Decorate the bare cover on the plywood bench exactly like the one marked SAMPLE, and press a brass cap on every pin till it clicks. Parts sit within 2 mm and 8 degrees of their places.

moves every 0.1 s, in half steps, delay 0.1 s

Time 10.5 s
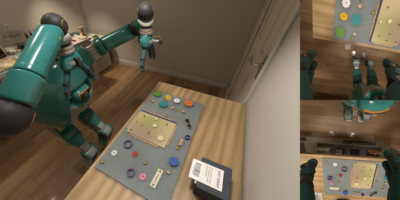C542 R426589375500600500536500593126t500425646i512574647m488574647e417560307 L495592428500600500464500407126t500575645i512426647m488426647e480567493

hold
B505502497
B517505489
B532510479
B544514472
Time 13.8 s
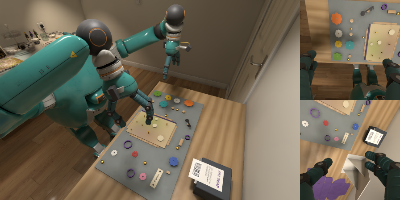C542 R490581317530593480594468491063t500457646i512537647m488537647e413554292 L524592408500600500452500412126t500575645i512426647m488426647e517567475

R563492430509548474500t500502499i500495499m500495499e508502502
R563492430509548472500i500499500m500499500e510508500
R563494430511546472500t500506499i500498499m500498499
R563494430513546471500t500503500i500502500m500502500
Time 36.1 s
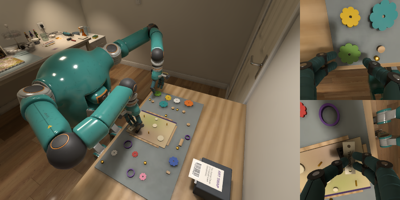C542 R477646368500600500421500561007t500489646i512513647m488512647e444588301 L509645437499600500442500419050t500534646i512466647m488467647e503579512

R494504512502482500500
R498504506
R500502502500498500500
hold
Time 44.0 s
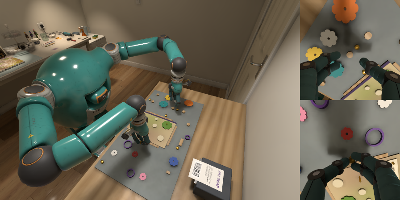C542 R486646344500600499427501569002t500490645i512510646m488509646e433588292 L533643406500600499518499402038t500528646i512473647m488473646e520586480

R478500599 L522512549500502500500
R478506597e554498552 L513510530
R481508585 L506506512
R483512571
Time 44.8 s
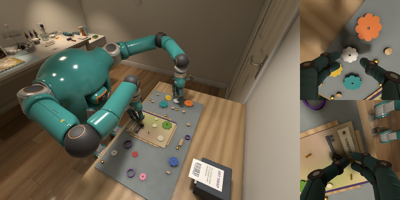C542 R479648377500600499427500569002t500490645i512510646m488509646e451589309 L539645418500600500517500401038t500528646i512473647m488473646e517586490

hold
hold
R502504498 L500510502t500497500i500503500m500503501
R504506498498500502500 L498520502502500500500t500496499i500503499m500501500
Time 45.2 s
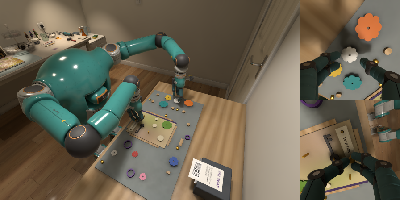C542 R479648378500600500427500569002t500490645i512510646m488509646e451589309 L539645418500600500517500401038t500528646i512473647m488473646e517586490

R504508498 L498524500t500493498i500505498m500503499
R500508500 L500522500t500498500i500502500m500501500e502504496
R500510500 L500518500t500497500i500503500m500503500
R500510500 L500510500t500502501i500499501m500501501
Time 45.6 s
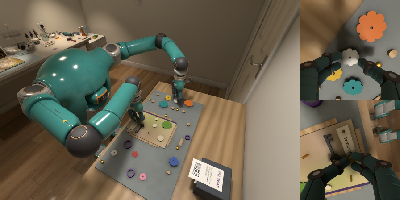C542 R480650377499600499427500569002t500490645i512510646m488509646e451590309 L539650418500600501517501401030t500523645i512477646m488475646e517587490

L500506500
L500502500
hold
Rm500499500 Lt500496500i500504500m500504500
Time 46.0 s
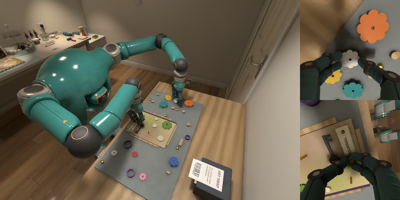C542 R480651377499600499427500569002t500490645i512510646m488509646e451591309 L539651418500600500517500401031t500525645i512477647m488476647e517588490

Rt500501500i500499500 Lt500495500i500505500m500505500
Rt500499500i500501500m500501500 Lt500495500i500505500m500505500
Rt500498500i500502500m500502500 Lt500495500i500499500m500505500
Rt500497500i500503500m500503500 Lt500499500m500505500
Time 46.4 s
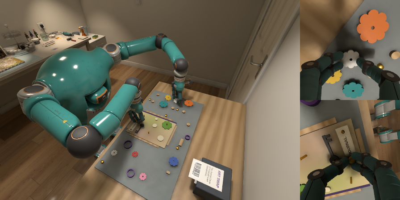C542 R480651377499600499427500569003t500490645i512511646m488509646e451591309 L539651418500600500517500401024t500521646i512480647m488480647e517588490

Lm500506500
Ri500502500m500502500 Lt500497499i500504499m500502499
Lt500493497i500507498m500503498
Rt500499500i500499500 Lt500493498
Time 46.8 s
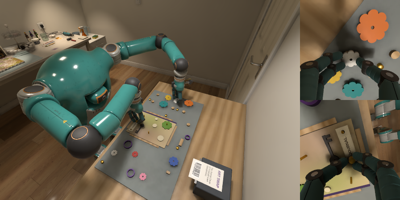C542 R480651377499600499427500569008t500487645i512513646m488512646e451591309 L539651418500600500517500401022t500520646i512478647m488484647e517588490

Rt500498500i500500501m500501500 Li500506499
R500498500m500502500
R498484502i500501500
R494472504t500499500
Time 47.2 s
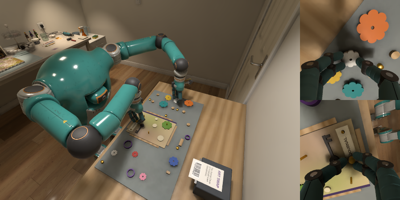C542 R480651377499600499427500569011t500486645i512514647m488513646e451591309 L539651418500600500517500401021t500520646i512479647m488484646e517588490

R485480515i500501500
R475494521 L500500500
R481502517 L500492500
R494506506 L500484498
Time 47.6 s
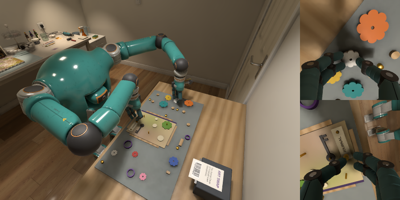C542 R476647380499600499427500569012t500485645i512514647m488514646e452589310 L539651418500600500517500401021t500520646i512479647m488484646e517588490

R500514502 L493480484
R500518500 L485478463
R500518500 L474476435
R500522500 L465476411
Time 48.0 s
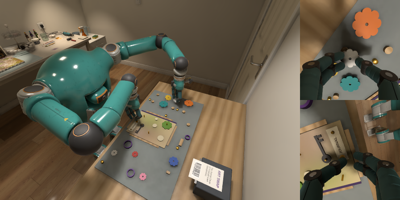C542 R476649381500600499427501569011t500486644i512514647m488514646e452590311 L537647414500600500517500401020t500519646i512481647m488483646e518587487

Rt500497502 L460482401e519496413
R496516500 L458488399
R496500500t500495504 L458494399498500500500
R498484498t500488504i500505500m500506501 L460502403
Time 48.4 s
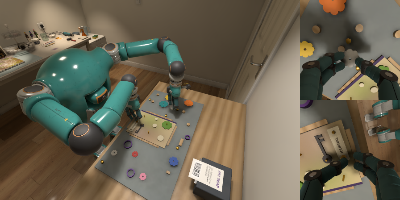C542 R476649381500600498427501569009t500488643i512514647m488514646e452590311 L528643394500600501517501401020t500519646i512481647m488483646e522587469

R503478482t500487503i500506500e487480484 L465506413
R507478462t500493500 L469510427
R511482432t500499499m500503500 L478512451
R518484405t500503499 L489512472
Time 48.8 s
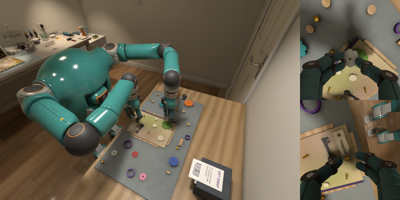C542 R476645377499600499427500569026t500476647i512519647m488519647e450587308 L520644375499600500516500401020t500519646i512481647m488483646e522588451

R522486393t500502499 L496506488
R520492393500500498500
R520494393
R520498393
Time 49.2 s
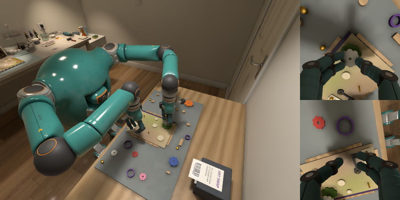C542 R480643355499600500427500569025t500478646i512520647m488521647e437586295 L518646372499600500517500401020t500519646i512481647m488483646e521589447

R520502393e449494468
R522506393
R522510393
R520514395
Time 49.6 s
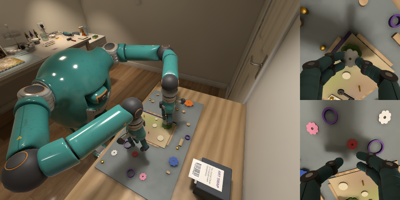C542 R485643331499600500427500569025t500478646i512520647m488521647e425586287 L518646372499600500517500401020t500519646i512481647m488483646e521589447

R517514407
R515516421
R512514446
R505512470
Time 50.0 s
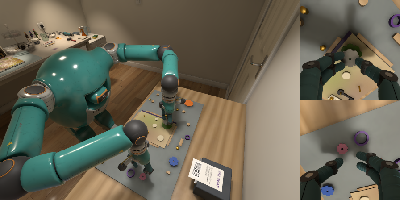C542 R488646311499600500427499569025t500478646i512520647m488521647e419588284 L518646372499600500517500401020t500519646i512481647m488483646e521589447

R502506488
hold
hold
hold
R500510502t500502500i500498500m500498500 L500502498
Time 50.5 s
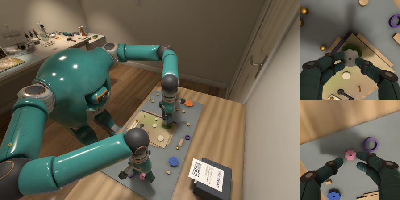C542 R489648307499600500427500569025t500478646i512520647m488521647e418589284 L518646372499600500517500401020t500519646i512481647m488483646e521589447

R500520502498498498500t500505499i500496499m500496499 L500504496500498500500
R500524500t500501500i500499500m500499500 L498508496
R500522500500500500500t500504499i500496499m500496499 L498510498
R500516500t500501500i500499500m500499500 L500512500
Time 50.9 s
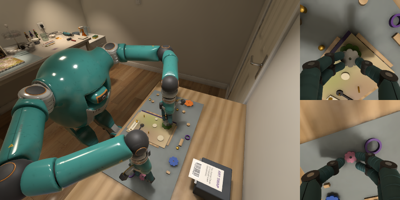C542 R489652307500600499427501568020t500481645i512518646m488518646e418590283 L518647371499600500517500402020t500519646i512481647m488483646e521590447

R500510500t500504499i500497499m500497499 L500512500
R500506500t500504501i500496501m500496501 L500512500
L500512500
Rt500503501i500497501m500497501 L500510500
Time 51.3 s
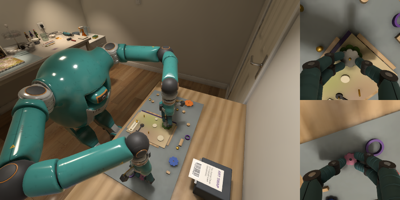C542 R489653307500600499427501568014t500484645i512515646m488516646e418591283 L518649371499600500517500402020t500519646i512481647m488483646e521591447

Rt500505500i500500499m500501500 L500506500
Rt500506499i500501499m500501499 Lt500498499i500501499m500501500
Rt500506499 L500502500t500504500i500497500m500495501
Rt500505500 Lt500508500i500494500m500492501
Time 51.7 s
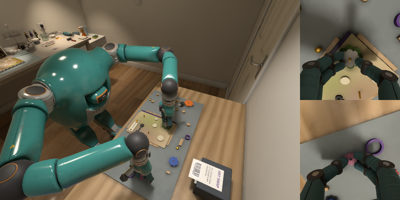C542 R489653307500600499427501568009t500489645i512515646m488516647e418591283 L518650371499600500517500402020t500519645i512481647m488483646e521592447

Rt500501500m500499500 Lt500509500i500494500
Rt500503498i500496499m500496499 Lt500508500m500495500
Rt500504497i500495498m500494498 Lt500503500
Ri500495499
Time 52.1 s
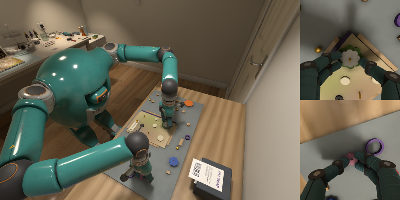C542 R489653307500600499427501568009t500490645i512516647m488517647e418591283 L518651371499600500517500402035t500527645i512475646m488475647e521592447

Lt500499500
hold
R500500500 L500498500
R500492500e500488500 L500488500
R502484502t500504499i500497499m500496499 L502480502t500504500i500495500m500495500
R507480516500494500500t500503499i500498499 L510478512t500508500i500492500m500492500
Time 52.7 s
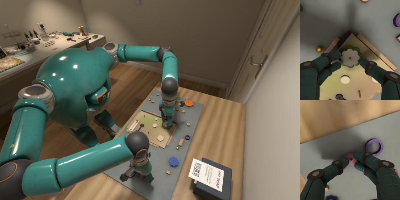C542 R489652307500600499427501568008t500490645i512514646m488516647e418590284 L518649371499600500517500402035t500527645i512475646m488475647e521592447

R515482533500488500500i500499499 L523480525t500507500
R528480561500478500500 L542480544m500495500
R539480583500470500500 L556480562
R544482594500468500500 L565484572
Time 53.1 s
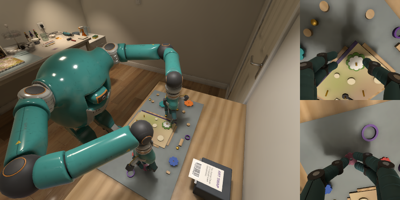C542 R493648317500600499419500559008t500490645i512514646m488516647e423589286 L525644378499600500517500402050t500534645i512467646m488467647e522589452

R544484594500468500500e572494549 L567488572
R544488594500468500500t500504499e566492552 L567492570
R542490593500468500500 L565496570500502500500
R542494595500466500500 L565502570
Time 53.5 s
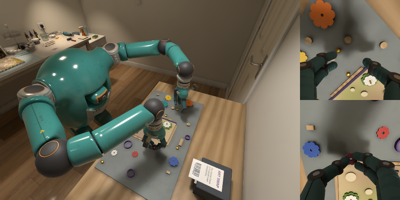C542 R503645337500600499407500537008t500490645i512514646m488516647e438588296 L539642394499600500517500401050t500534645i512467646m488467647e522587466

R544496594500466500500t500504498i500498500 L563506570
R544500594500468500500 L556510562502500500500
R544502592500468500500 L548510550
R537504583502472500500i500498499e545498572 L533512535
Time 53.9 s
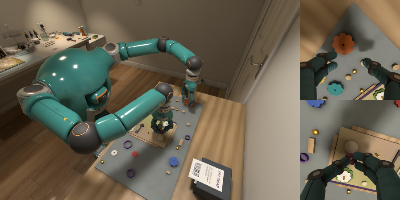C542 R513644358499600499401499513008t500490645i512514646m488516647e452589311 L552643408499600500516500401050t500534645i512467646m488467647e521588475

R531506567502476498500 L519510521
R520508543500484498500 L506506508
R511508526500492498500m500495498
R506504512500496498500t500505498
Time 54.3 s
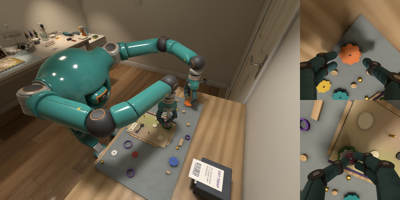C542 R518646371499600499400499498008t500490645i512514646m488516647e460590324 L556645412499600500517500401050t500534645i512467646m488467647e521588478

hold
hold
hold
R502500498 L500510500t500499500i500501500m500501500
R504500498500498502500 L500522500500502500500t500495499i500504499m500504499
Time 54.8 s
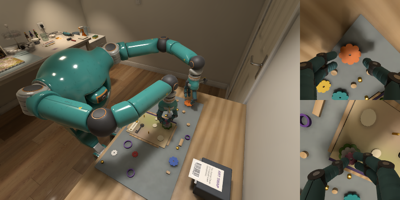C542 R519646372500600499400500496008t500490645i512514646m488516647e461590326 L556645411499600500516500401050t500534645i512467646m488467647e521588478

R506502500 L500526500t500499500i500501500m500501500
R506502502502498502500 L500522500t500496500i500503500m500504500
R502506500 L500516500t500499500i500501500m500501500
R500508500 L500510500t500496500i500503500m500503500
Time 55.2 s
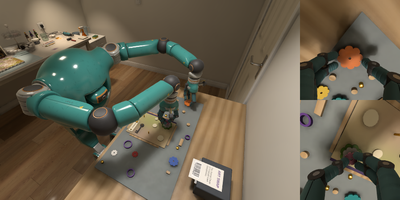C542 R520647371499600500400499495008t500490645i512514646m488516647e461590327 L556650411499600500516500401045t500531645i512469646m488469647e521590478

R500512500 Lt500496500i500504500m500505500
R500514500 Li500504500
R500512500 Lt500496500i500504500m500505500
R500508500 Lt500496500i500504500m500505500
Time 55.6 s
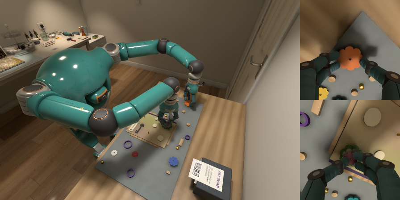C542 R520649371499600500400499495008t500490645i512514646m488516647e461592327 L556651411499600500516500401037t500527645i512473646m488473647e521591478

Rt500501499i500499500m500497499 Lt500496500i500504500m500505500
Rt500495500i500502500m500500499 Lt500501500i500504500m500501500
Rt500491500i500504500m500502500 Li500504500m500500499
Rt500491500i500505500 Lt500499500i500500501m500502499
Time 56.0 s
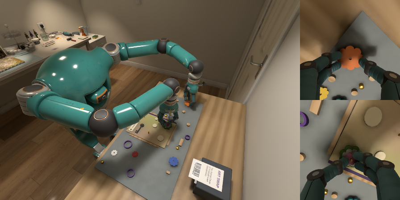C542 R520650371499600500400499495010t500488645i512514646m488516646e461592327 L556651411499600500516500401033t500526645i512476646m488475647e521591478

Ri500504501 Lt500495499i500502499m500504499
hold
Li500502499
hold
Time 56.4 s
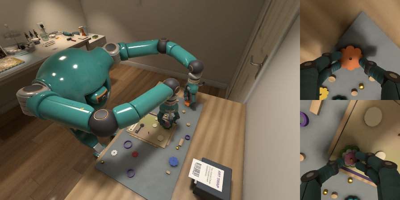C542 R520650371499600500400499495021t500480645i512519647m488518647e461592327 L556651411499600500516500401033t500526645i512476646m488475646e521591478

R500490500 L500494500
R498480496t500496501i500504500m500505500 L498484498
R489478484498506500500 L486480495
R477482469498514500500 L465482487i500502500e498482504
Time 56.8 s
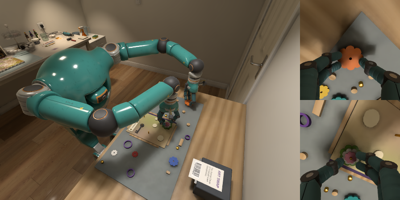C542 R520647371499600500400499496024t500479645i512520647m488520647e461591326 L556649411499600500516500401033t500526645i512476646m488475647e521590478

R458482444500524500500t500498500 L435482476
R443482422500534500500e449486414 L411480467
R437486412500540500500e439484410 L401482464
R435488412500540500500 L401486464
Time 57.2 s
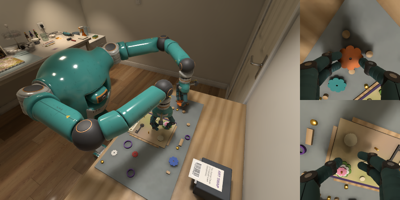C542 R510643357500600499401500516029t500476646i512523647m488523647e454589313 L540645406500600500516500401033t500526645i512476647m488475647e521587479

R435494412500540502500 L401492464t500495499i500503499m500505499
R437496412500538502500 L403492464i500502499
R437500410500538502500 L401496464t500496499m500504499
R437502412500540500500e414490439 L401498464
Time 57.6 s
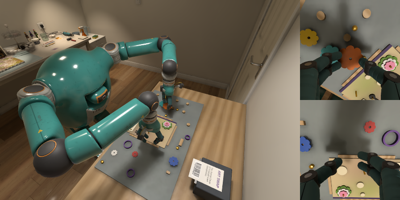C542 R496642338500600499410500544030t500476646i512523647m488523647e438587296 L519643398500600500516500401033t500526645i512476646m488475647e521586474

R437506412500540500500e412486447 L401502464
R437510414500538500500 L403504466
R445512424500534502500 L415508469
R456514438500528502500 L429512473
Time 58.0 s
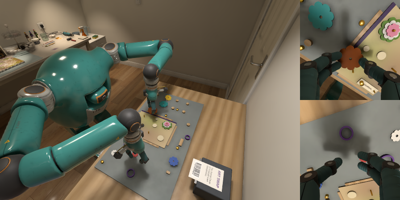C542 R482643319500600499427501569030t500476646i512523647m488523647e419585284 L497643391500600500516500401033t500526645i512476646m488475647e522587463

R470512457500520500500 L453510482498500502500
R481512475500512500500 L472508491e499496484
R492506490 L488506496e500494494
Le500498498
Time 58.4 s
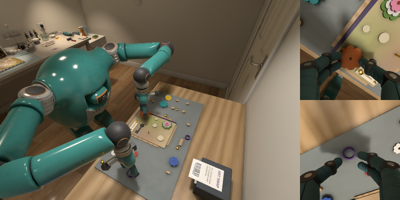C542 R475646311500600500437500578030t500476646i512523647m488523647e408586280 L488645388499600500516500401033t500526645i512476646m488475647e522587455

hold
hold
R502512500 L498502500500494500500
R502522502 L498506498500490498500
